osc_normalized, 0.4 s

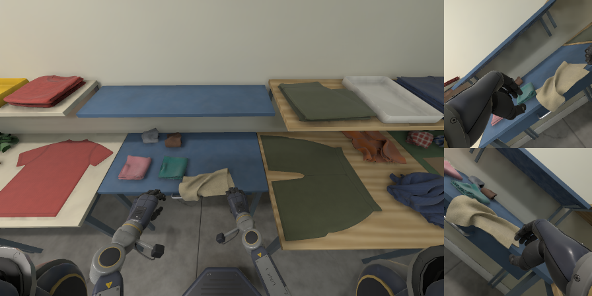R 432 -37 851, 52 13 -84, 82 21 54, 35, tips 15 22 125, 21 72 125, 4 72 125, -12 72 122, -27 74 109. L 363 227 972, 50 -7 -86, -86 12 -50, 20, tips 15 -29 125, 21 -64 125, 4 -64 125, -13 -65 122, -28 -67 109. Base. Head 0 48. Camera 109 1 1566, 67 0 -74, 0 -100 0

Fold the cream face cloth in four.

[0.074, 0.113, -0.058, 0.026, -0.128, -0.251, 0.28, 0.000, 0.000, 0.000, 0.000, 0.000, 0.000, 0.000, 0.000, 0.000, 0.000, 0.000, 0.000, 0.000, 0.000, 0.000, 0.000, -0.003, 0.001, 0.000, 0.000, 0.000, 0.58, 0.000, 0.000, 0.000, 0.000, 0.000, 0.000, 0.000, 0.000, 0.000, 0.000, 0.000, 0.000, 0.000, 0.000, 0.000, 0.000, 0.000, 0.000, 0.000, 0.000]
